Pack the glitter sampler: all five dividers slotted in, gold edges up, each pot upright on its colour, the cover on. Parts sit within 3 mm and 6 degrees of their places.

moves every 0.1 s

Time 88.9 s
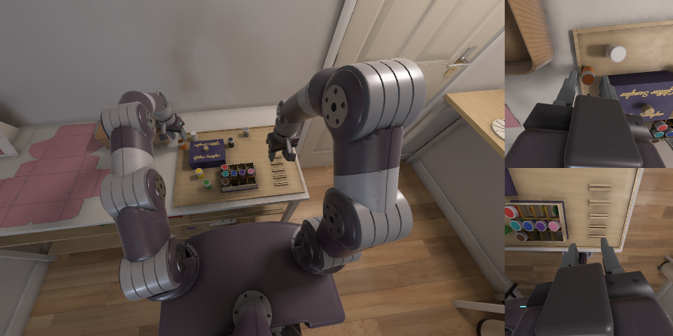C559 R527647352497600505595501533044e538540301 L415670395502599512599500485044e430579329

R552494513497494497500
R547496512497495497500
R534500508498496498500
R520501504
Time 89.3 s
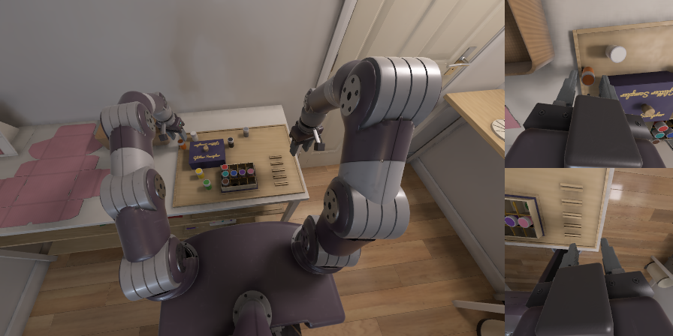C559 R546645357499600500592501540044e544541305 L415670395502599513599500485044e430579329

R509501501500499499500
hold
hold
hold
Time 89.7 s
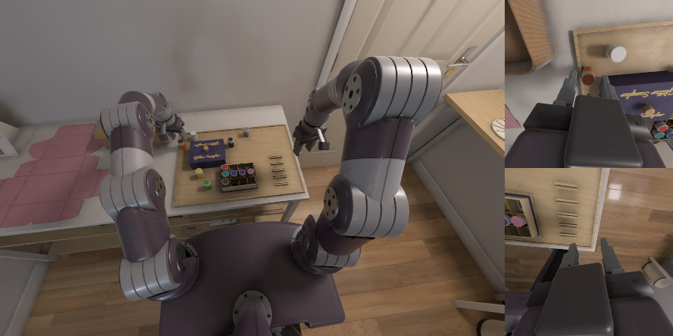C559 R548646358499600500591501541044e545542306 L415670395502599513599500485044e430578329

L501506499
L501513498
L500514498500499500500
L500509499
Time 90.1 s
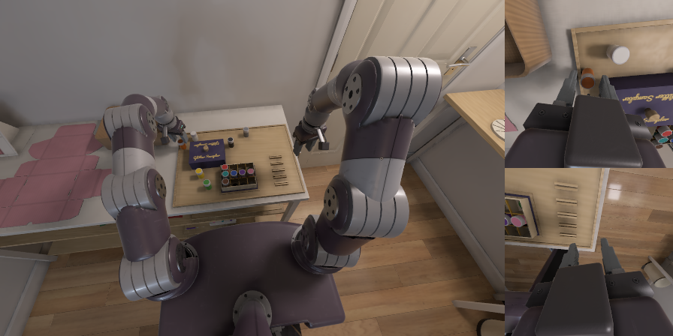C559 R548646358500600500591500541044e545542306 L415675395502599513599500486044e430581330

L500504499500500500500
hold
hold
L500499499500500500479
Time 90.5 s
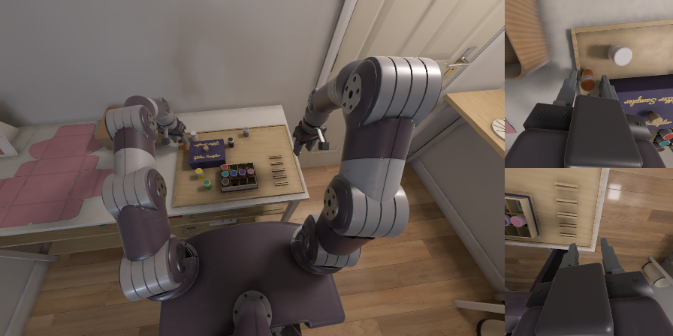C559 R548646358500600500591500541044e545542306 L415676395502599513599500486044e430582330

hold
hold
L501499499
L501497499
L501489499
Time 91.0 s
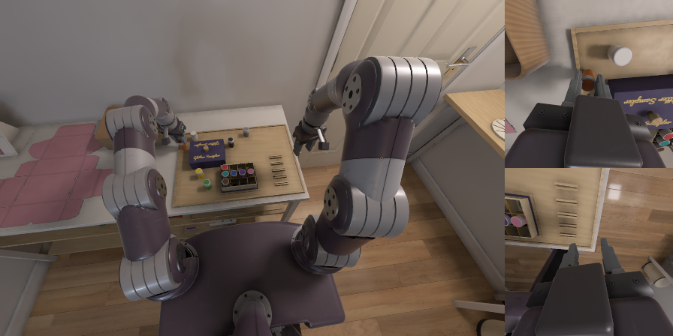C559 R548646358500600500591500541044e545542306 L415676395502599513599500486027e430582330

L503478497
L511466493500503500500
L521459487500506500500
L531464481500508500500
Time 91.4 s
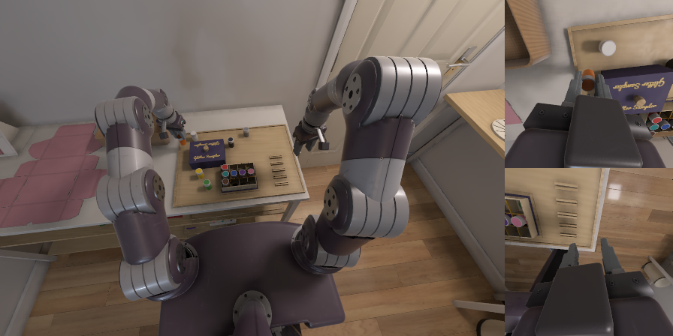C559 R548646358500600500591500541044e545542306 L420663392502599513598500482027e433571325

L540473477499510500500
L544482475499510500500
L546488474499510499500
L547492473499510499500
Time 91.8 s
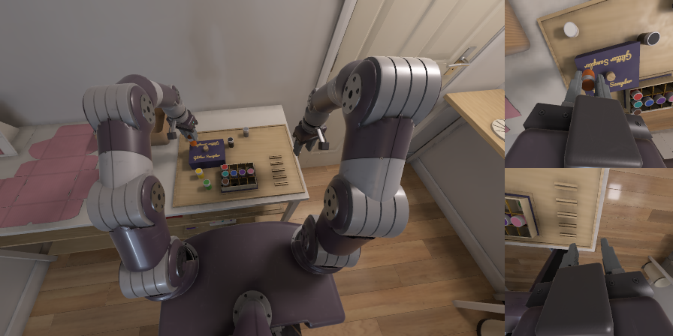C559 R548646358500600500591500541044e545542306 L438654382504599513595501468027e442558317

L547495473499510499500
L548498473500511500500
L548501473500511500500
L547504473499510499500
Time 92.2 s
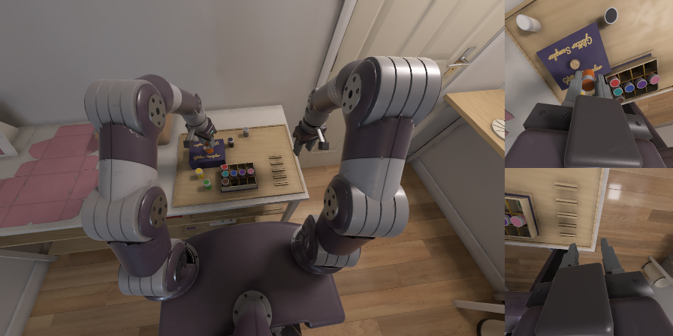C559 R548646358500600500591500541044e545542306 L455653373505599513590501456027e452552310

R500499499 L547505473499510499500
L545507474500511499500
L540509477500510499500
L528514483499507499500
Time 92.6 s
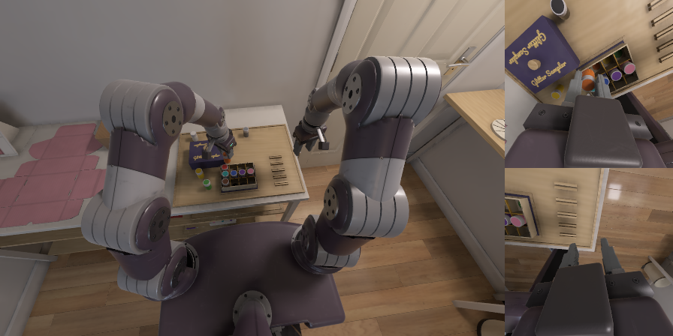C559 R548646358500600500591500541044e545542306 L476657361507599511581501441027e460550306

L515516491500505499500
L506517496
L501515498
L500508499500500500500
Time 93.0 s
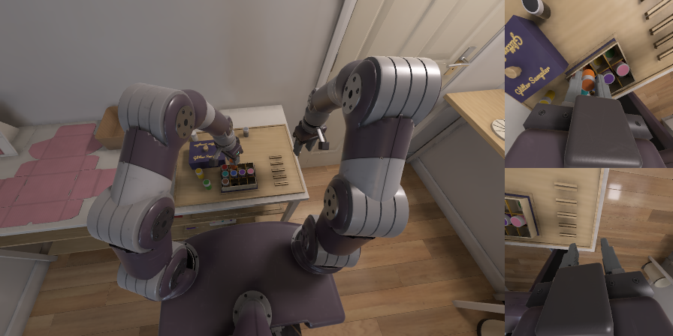C559 R548646358500600500591500541044e545542306 L480664359508599511578500438027e463554309

hold
hold
L499499499
hold
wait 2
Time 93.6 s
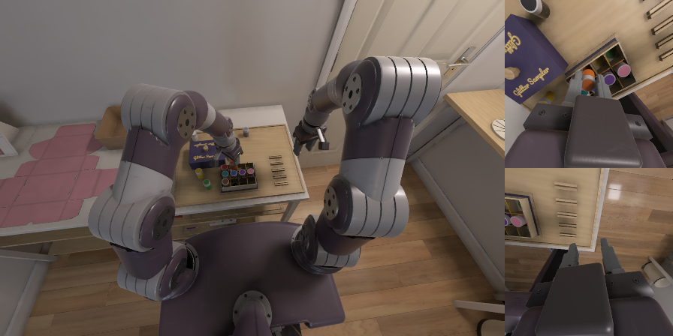C559 R548646358500600500591500541044e545542306 L480664359508599510578500438027e463554309

L499499499
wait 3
L499502500501500501500
L498506500
L499517500501500501500
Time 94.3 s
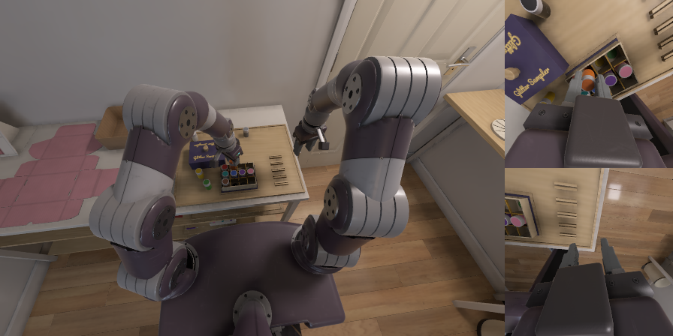C559 R548646358500600500591500541044e545542306 L480665359507599511578501438027e463555310

L499526499
L499522499
L499510500
L500503499
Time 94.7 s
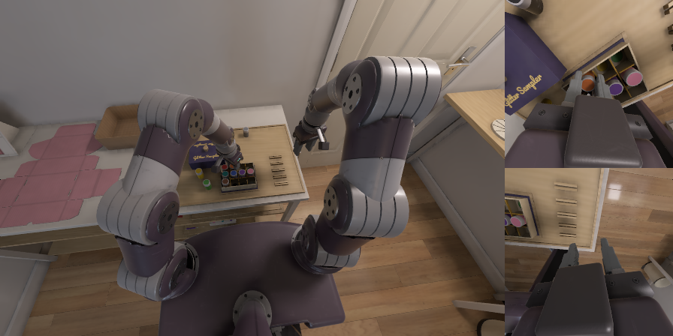C559 R548646358500600500591500541044e545542306 L480674359507599511578502438027e465560313

hold
hold
hold
L500499500
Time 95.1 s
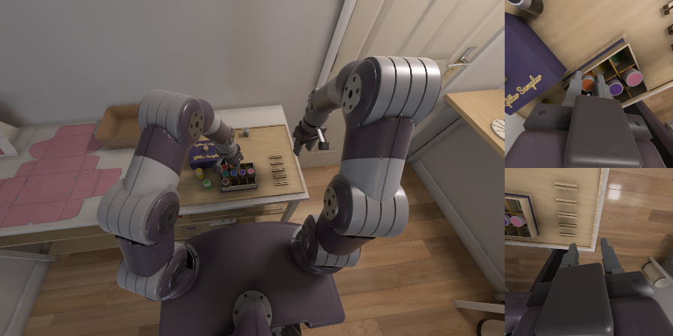C559 R548646358500600500591500541044e545542306 L480674359507599511578502438027e465560314

hold
hold
hold
L499499498500500500510
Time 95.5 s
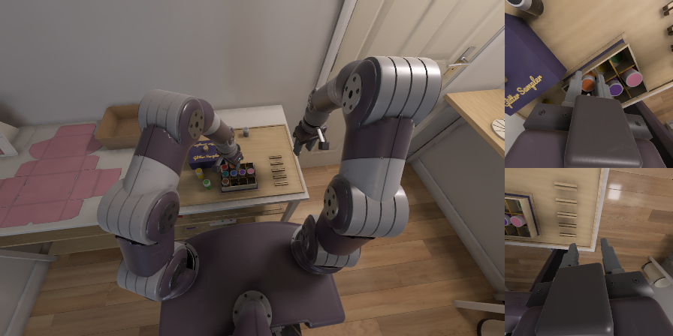C559 R548646358500600500591500541044e545542306 L480674359507599511578502438027e465560314

L499499498500500500509
hold
L500493499
L499484498500500500508
